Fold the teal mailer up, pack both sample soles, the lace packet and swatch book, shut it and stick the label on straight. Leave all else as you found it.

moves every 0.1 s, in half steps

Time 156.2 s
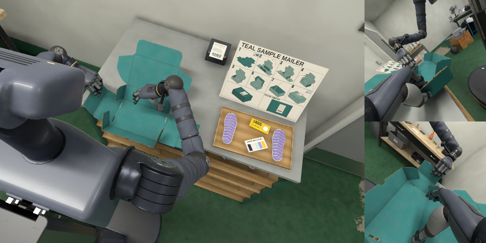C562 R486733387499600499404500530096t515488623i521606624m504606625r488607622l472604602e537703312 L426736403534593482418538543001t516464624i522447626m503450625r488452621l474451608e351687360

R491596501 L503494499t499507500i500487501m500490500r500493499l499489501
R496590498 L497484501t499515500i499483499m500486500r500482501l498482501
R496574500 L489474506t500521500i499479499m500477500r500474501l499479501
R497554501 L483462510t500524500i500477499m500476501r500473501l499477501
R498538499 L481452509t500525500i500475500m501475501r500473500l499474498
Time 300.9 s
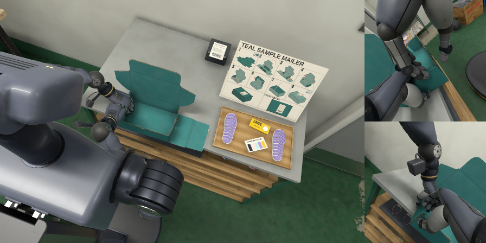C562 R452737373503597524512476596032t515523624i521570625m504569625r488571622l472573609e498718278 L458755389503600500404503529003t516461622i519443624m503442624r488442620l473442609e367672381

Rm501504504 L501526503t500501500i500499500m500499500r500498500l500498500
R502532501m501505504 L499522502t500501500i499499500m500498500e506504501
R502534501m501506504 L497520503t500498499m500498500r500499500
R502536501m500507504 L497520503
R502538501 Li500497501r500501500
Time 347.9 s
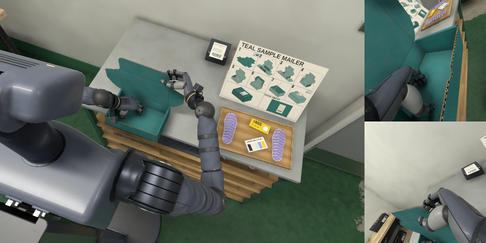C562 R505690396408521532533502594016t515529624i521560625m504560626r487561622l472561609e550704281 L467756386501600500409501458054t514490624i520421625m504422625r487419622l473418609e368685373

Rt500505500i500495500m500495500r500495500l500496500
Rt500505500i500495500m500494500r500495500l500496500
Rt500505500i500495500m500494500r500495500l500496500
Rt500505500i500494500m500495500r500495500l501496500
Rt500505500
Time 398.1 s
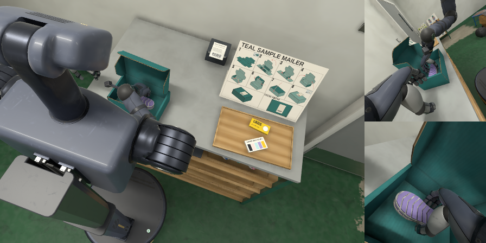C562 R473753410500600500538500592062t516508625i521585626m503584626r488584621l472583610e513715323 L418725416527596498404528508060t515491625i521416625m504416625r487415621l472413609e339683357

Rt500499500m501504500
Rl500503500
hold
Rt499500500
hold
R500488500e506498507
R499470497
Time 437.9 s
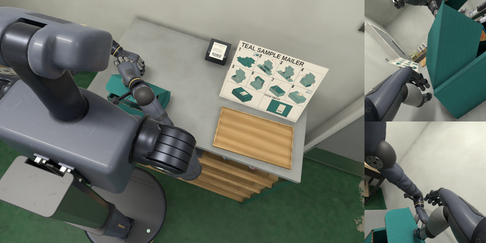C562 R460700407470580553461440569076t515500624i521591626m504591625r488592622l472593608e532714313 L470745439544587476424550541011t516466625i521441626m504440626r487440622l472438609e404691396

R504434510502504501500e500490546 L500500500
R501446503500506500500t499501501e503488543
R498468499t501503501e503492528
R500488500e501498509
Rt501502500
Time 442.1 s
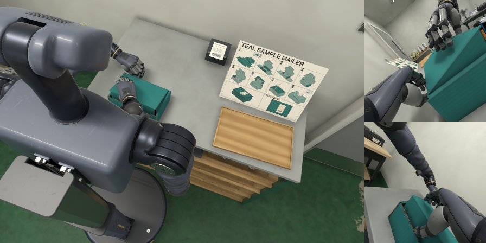C562 R457731402484589543471454584073t514503624i521591626m504591625r488592622l472593608e521717299 L469745436544587476423550541011t515466625i521441625m504440626r487440622l472438609e400694393

Rt497503500 Li501498501
R503502503
R499500497493498497500t498502500
R496500490483496493500
R495496487480496491500
R494496489478496491500
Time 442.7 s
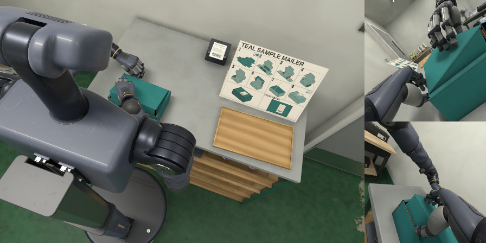C562 R457731400487593535468462587072t513505624i521591626m504591625r488592622l472593608e520718303 L469745436544587476424550541011t515466625i522440626m504440626r487440622l472438609e400694393

R494502489478496491500t502498500
R496510490477496492500
R495518491475496492500 Li499500500
R496520494476496490500t501499500i500498500 Li499501500
R497520497482496492500t501499500i500498500
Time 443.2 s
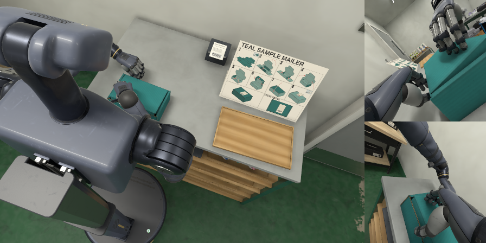C562 R456734396495599512462487592074t514503624i521592625m504593625r488592622l472593608e517717311 L469745436544587476424550541011t515466625i521439626m504440626r487440622l472438609e400694393

R498518499489498495500i500498500
R499514497494500498500i500499500m500498500
R499510497496500498500i500501500
Ri500501500
hold
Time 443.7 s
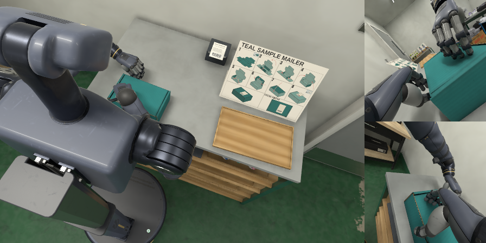C562 R456737396498600507461493592074t515503624i521591625m503592625r488592622l472593608e516717313 L469745436544587476424550541011t515466625i521440626m504440626r487440622l472438609e400694393

Rm501497501
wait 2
R503504499 L503500499500502500500 B500500501
R503504497 L506500496 B501500504
R505504493498502499500 L509500493500502500500 B503500509
R506504492m501497500 L508500491500502500500 B504500514
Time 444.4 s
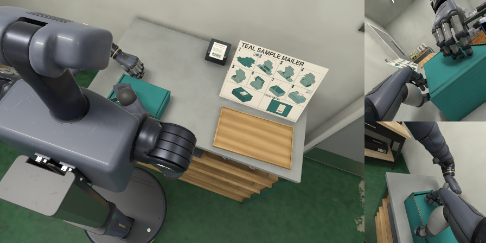C562 R456737396498600507461493592074t515503624i521591625m504591626r488592622l472593608e516717314 L469745436544587476424550541011t515466625i521440626m504440626r487440622l472438609e399694393

R507504490497504501500 L511500489500504500500 B505500517
R510504487 L516502487500504500500 B505500519
R514504487500504500500m501500500 L523500488500506500500 B506500520
R518504488500506500500 L525500487500506500500i500501499 B506500520
R519502491498508499500m500501501 L527500488500506500500 B505500518
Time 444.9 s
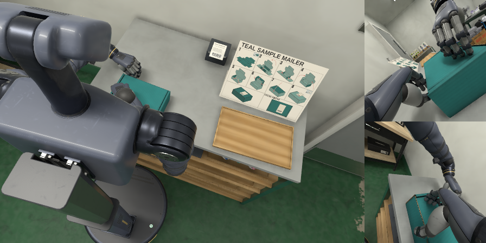C562 R453737396497600507458492591072t515503624i521591625m504588625r488592622l472593608e518717317 L465745436544587477422550539011t515466625i521441625m504440626r487440622l472438609e397695392

R519502491498508499500m500502501 L529500488500506500500 B504500515
R518502493498506499500m500503501 L526498489500506500500 B503500511
R517504496498504499500m500504501 L523500492500506500500 B502500507
R516504498500504500500 L521500496
R515504500500504500500 L520500500500504500500
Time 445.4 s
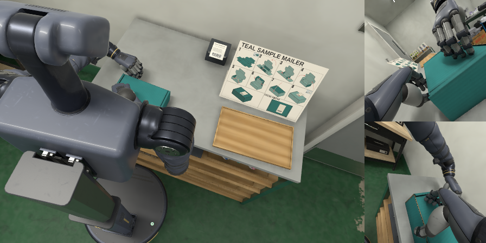C562 R454737396497600507460492591074t515503624i521591625m505592626r488592622l472593608e520717317 L468745436544587477423550540010t515466625i521441625m504440626r487440622l472438609e399694392

R513504501498504499500m499502500e510498502 L513500499
R510504502 L508500501500502500500
hold
Rm498499500 L502500501
Rm498498501 L500500500
hold
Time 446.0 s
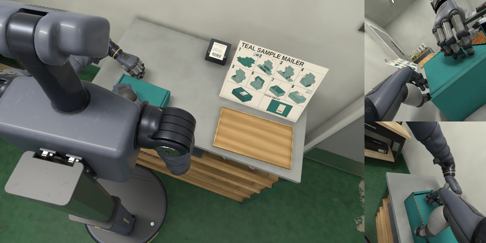C562 R456737396497600507461493592075t515503624i521591625m504594625r488592622l472593608e521717317 L470745436544587476424550541010t515466625i521441625m504440626r487440622l472438609e402693393

Rm499497501
hold
R500500500500500500500e509498508
R500500500m499496500e534492532
Re555484554
Re559476565
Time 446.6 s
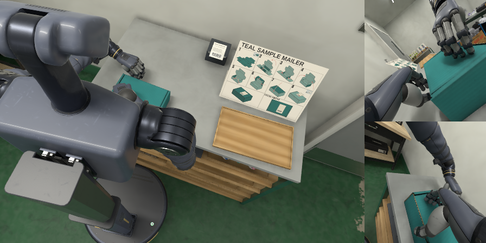C562 R456737396497600507461492592073t515503624i521591625m503591626r488592622l472593608e528715324 L470745436544587476424550541010t515466625i521441625m504440626r487440622l472438609e402693393

Re557472566
Re552466568
Rm501500500e545462567
Re542460566
Re535456565
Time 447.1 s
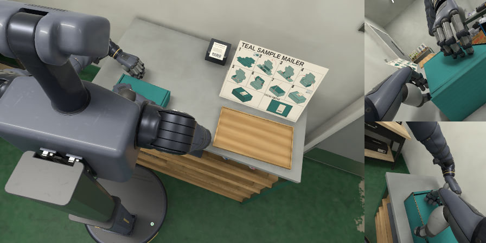C562 R456737396497600507461492592073t515503624i521591625m504590625r488592622l472593608e542706342 L470745436544587476424550541010t515466625i521441625m504440626r487440622l472438609e402693393

Rm500501500e531452565
Rm500501500e520462550
hold
hold
R501480498t500501500i500498500m500498500r500499500l500496501 L499500497
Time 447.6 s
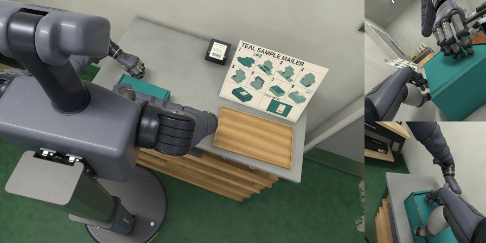C562 R456737396497600507461492592073t515503624i521591625m504591625r488592622l472593608e546699352 L470745436544587476424550541010t515466625i521441625m504440626r487440622l472438609e402693393

R509462495500502500500t500510500i500490500m500490500r500491500l500486501
R537460490509510504500t500511500i500488500m500488500r500489500l500485501e532490486 L498500499
R571468480519518506500t500511500i500488500m500488500r500489500l500488500e564488451
R608476472527526507500t500510500i500488500m500488500r500488500e590484412 L501498498
R631480469533532510500t500510500i500495500m500495500r500489500l500495500e601474385
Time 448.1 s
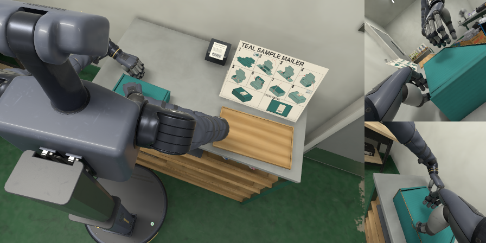C562 R470728393495598520473479594044t515516625i521576626m504575625r488578622l472575609e559696342 L469745436544587476424550541010t515466625i521441625m504440626r487440622l472438609e401693393

R629486472534532508500t500508500i500495500m500495500r500495500e593462383
R617492485531530504500t500503500i500497500r500497500e572456402
R601498504524526499500m500498500e551458432
R587502520518522494500t501508498i500494499m500497499e535464458
R585502534516522494500t500501500i500499500m500499500e525468476
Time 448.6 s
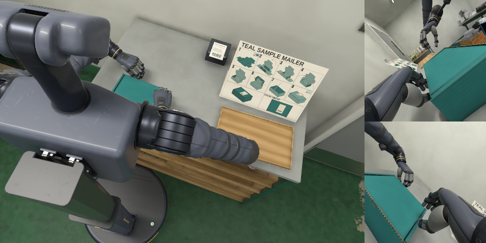C562 R501725392501589545498455589030t515524624i521569625m504570625r488570622l472572609e577685319 L469745435544587476424550541010t515466625i521441625m504440626r487440622l472438609e401693393

R590502545513522495500i500501500e523470486
R591504556513520495500m500501500e519474495
R591504567513520495500m500501500e514480504
R592502576512520492500e508486512
R591502582512520492500e503492519
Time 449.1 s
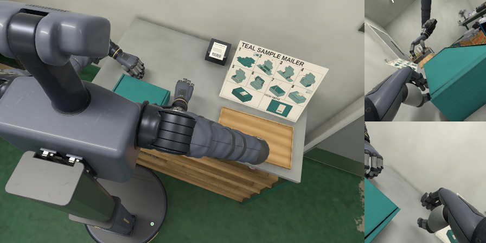C562 R527726409515583554512444582031t515524625i521570625m504570625r488570622l472572609e582678319 L469745435544587476424550541010t515466625i521441625m504440626r487440622l472438609e401693393

R589502588512518492500
R583504590511516494500
R578504592511516494500
R575504595512514492500e481514544
R567506594514512493500e477516549
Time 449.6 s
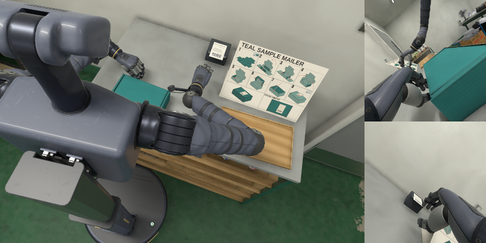C562 R550727434529575559521434573031t515524625i521570625m504570625r488570622l472572609e579680328 L469745435544587476424550541010t515466625i521441625m504440626r487440622l472438609e401693393

R558508592514510493500e472520551
R549516588515508491500e462526553
R543526583517504492500e454530557
R535542576518502494500e445532557
R531554570518500494500e436532564
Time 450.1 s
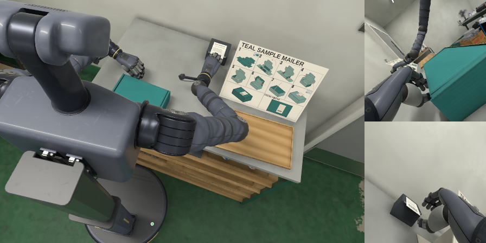C562 R565733458537564568520423561031t515524625i521570625m504570625r488570622l472572609e568687342 L469745435544587476424550541010t515466625i521441625m504440626r487440622l472438609e401693393

R521546552515498496500
R508522523
R498504504
hold
hold
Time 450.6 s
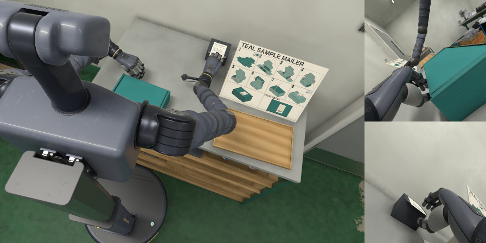C562 R568738465538558572518419556031t515524625i521570625m504570625r488570622l472572609e561690349 L469745435544587476424550541010t515466625i521441625m504440626r487440622l472438609e401693393

hold
hold
R497502501 L500502500
hold
L500500500
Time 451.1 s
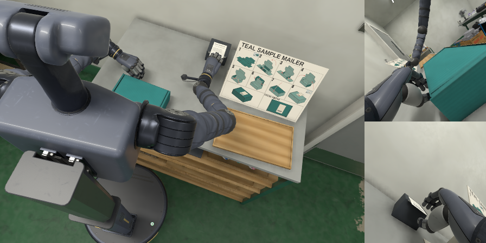C562 R567739466538558572518419556031t515524625i521570625m504570625r488570622l472572609e560690350 L469745435544587476424550541010t515466625i521441625m504440626r487440622l472438609e401693393

hold
hold
R505500513
R511500524
R515502530
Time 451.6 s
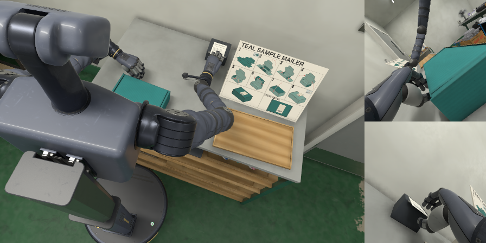C562 R569739469538558572518419556031t515524625i521570625m504570625r488570622l472572609e559690352 L469745435544587476424550541010t515466625i521441625m504440626r487440622l472438609e401693393

R514502532
R514502532
R514500528
R509500515
hold
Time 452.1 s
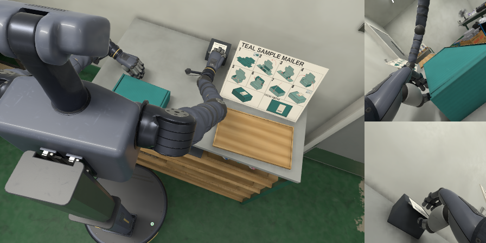C562 R572739476538558572518419556031t515524625i521570625m504570625r488570622l472572609e552688360 L469745436544587476424550541010t515466625i521441625m504440626r487440622l472438609e401693393

R500500500
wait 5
R501500498
hold
hold
hold
Rt500506500i500495500m500495500r500494500l500495500
hold
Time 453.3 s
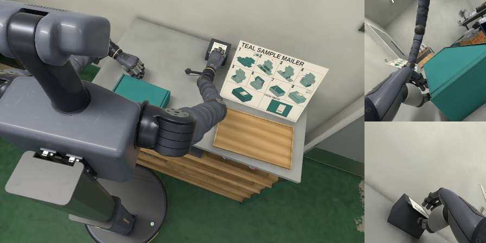C562 R573739476538558572518419556031t515524625i521570625m504570625r488570622l472572609e552688360 L469745435544587476424550541010t515466625i521441625m504440626r487440622l472438609e401693393

Rt500506500i500495500m500495500r500494500l500495500
Rt500505500i500495500m500495500r500494500l500495500
Rt500504500i500495500m500495500r500494500l500495500
Rt500505500i500495500m500495500r500494499l500495500
Rt500505500i500495500m500495500r500494499l500495500
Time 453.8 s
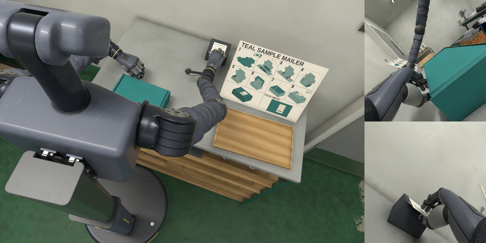C562 R573739476538558572518419556013t515533625i521561625m504561625r488559622l472563609e552688360 L469745435544587476424550541010t515466625i521441625m504440626r487440622l472438609e401693393

Rt500505500i500495500m500495500r500494500l500495500
Rt500505500i500495500m500495500l500495500
Rt500505500i500494500m500495500r500496500l500495500
Rt500505500i500497500m500495500l500495500
Rt500506498i500497498m500499499r500497500l500496500
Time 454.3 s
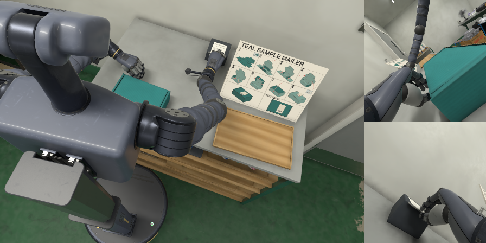C562 R572739475538558572518419556002t515538626i521555626m504554626r488551622l472555609e552688360 L469745435544587476424550541010t515466625i521441625m504440626r487440622l472438609e401693393

Rt501512495i499494497m500499498
Rt501515493i499492496m501497497r500498499
Rt501513495r500497499
Ri499492497m500495498l500499500
Rt501512496r501497499
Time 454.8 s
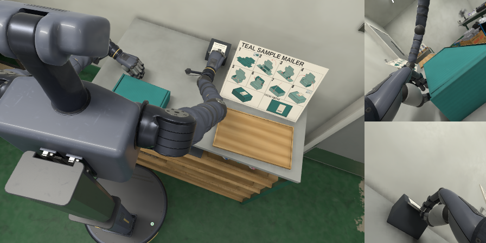C562 R573739476538558572518419556000t515541624i521554625m504554625r487551622l472552609e552688360 L469745435544587476424550541010t515466625i521441625m504440626r487440622l472438609e401693393

Rm500496499r501496498
hold
R501496498 Lt500507500i500492501m500493500r500492500l500493500
R499488497 Lt500515500i500484501m500485500r500490500l501488500
R497478492 Lt500514499i500486500r500489500l500489500
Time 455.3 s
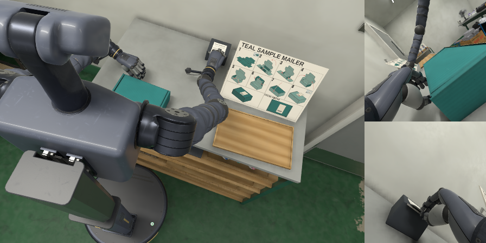C562 R572737476538558572518419556000t515542624i520554625m504553625r488549621l472551609e554688359 L469745436544587476424550541031t515476625i521430626m503430626r487432622l473429610e401693393

R494468489497500501500 Lr500491500l500491500
R492458483m500497498r500499500
R492452479496500500500
R486444468495500502500e553480457
R478430454e558474451
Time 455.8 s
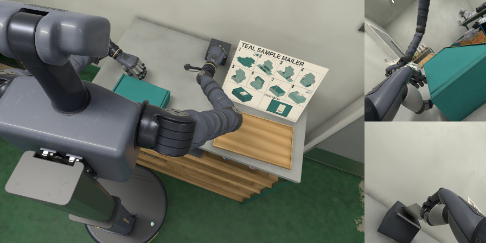C562 R569724469537561570519421559000t515543624i520554625m504553625r488548621l472551609e565685350 L469745436544587476424550541041t515481624i521425625m503425626r487424622l472422610e401693393

R471432440e552478444
R464448430e542484448
R457468427e531490452
R450484429e520496458
R441492429e511504463 L497488501502498501500
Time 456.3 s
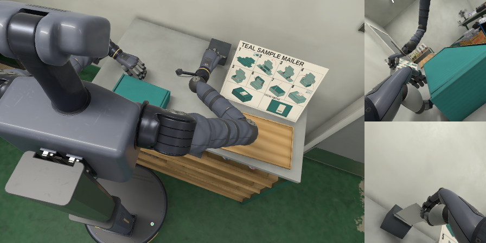C562 R558714449537561570519421559000t515543624i520554625m504553625r488548621l472551609e576681336 L469745435544587476424550541041t515481624i521425625m503425626r487424622l472422610e401693393

R436494427e504508469 L495468502503494503500
R427494426500502500500e498514475 L493456501504492506500
R420494427e489522480 L491452501503492508500
R417496430e482528486 L486454496504490510500
R413498433e475534492 L481458490505490513500
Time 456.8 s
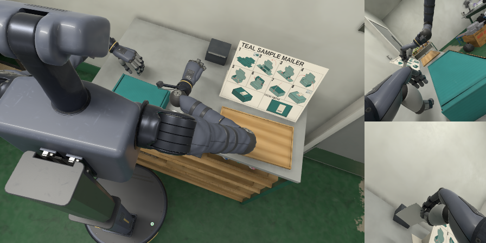C562 R537712429538562569520422559000t515543624i520554625m504553625r488548621l472551609e575685329 L466733436538591483417542537041t515481624i521425625m503425626r487424622l472422610e391695390

R410498436500502500500e467540497 L475462476507490514500
R409498437e458544502 L466462462506492516500
R409498439e451548503 L469470465505494513500
R411500444503502499500e446548505 L486486483
R412502452 L499498497499500502500
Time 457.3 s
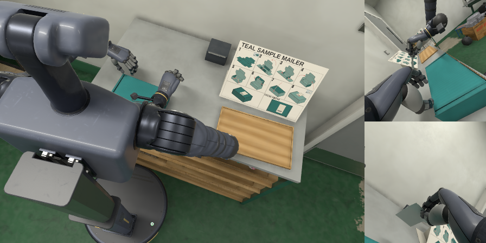C562 R512712413539561569520421558000t515543624i520554625m504553625r488548621l472551609e563697329 L460726429529595489411531534041t515481624i521425625m503425626r487424622l472422610e379697384

R413504459t500510496 L502502501
R411506464502502501500
R405510468503502499500
R399512472503502499500e402548491
R398514478503502499500e393546476
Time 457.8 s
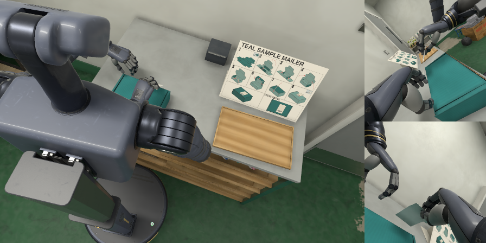C562 R486714404541559570521420556000t515543623i520554625m504553625r488548621l472551609e541711329 L460726429529595489411531534041t515481624i521425625m503425626r487424622l472422610e379697384

R422512484503502499500e414532472
R464506493e460514483
hold
hold
hold
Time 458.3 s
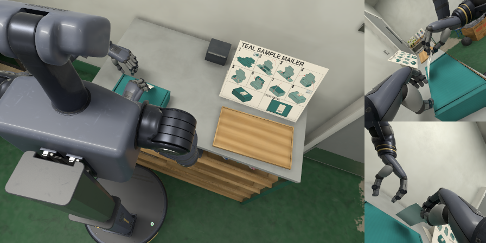C562 R479715402541558570521419555000t515543623i520554625m504553625r488548621l472551609e529715325 L460726429529595489411531534041t515481624i521425625m503425626r487424622l472422610e379697384

hold
hold
L498500499
hold
hold
